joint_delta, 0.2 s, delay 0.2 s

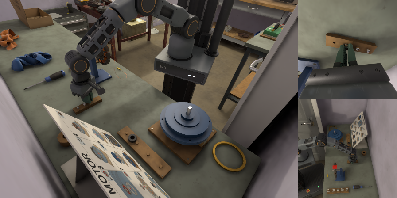R joints 26 57 70 0 53 58, 573 -249 32, 0 0 -100, 100 10 0, 8. Torso joints 493. Base. Camera 943 213 547, -67 -29 -68, -44 89 5

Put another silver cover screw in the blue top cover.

R479448535500517498492 B500500500
